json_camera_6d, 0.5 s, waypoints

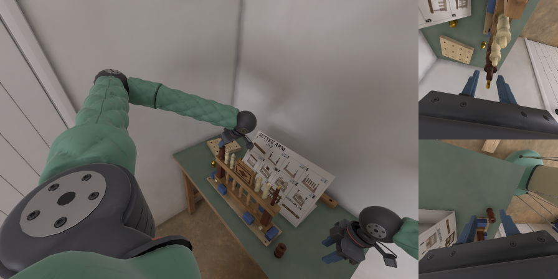R 398 378 584, -26 74 61, -48 45 -75, 50. L 74 17 840, -30 40 87, -82 36 -45, 39. Base. Camera 837, -1 -79 -62
{"right": {"position": [0.398, 0.378, 0.584], "rotation": [0.834, 0.496, -0.242, -0.484, 0.447, -0.752], "gripper": 0.050}, "left": {"position": [0.074, 0.017, 0.840], "rotation": [0.490, 0.844, -0.219, -0.819, 0.360, -0.446], "gripper": 0.039}, "base": [0.000, 0.000, 0.000]}

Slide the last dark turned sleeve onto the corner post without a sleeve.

{"right": {"position": [0.316, 0.395, 0.657], "rotation": [0.854, 0.457, 0.248, -0.097, 0.608, -0.788], "gripper": 0.050}, "left": {"position": [0.034, -0.052, 0.913], "rotation": [0.580, 0.734, -0.354, -0.789, 0.399, -0.467], "gripper": 0.048}, "base": [0.000, 0.000, 0.000]}
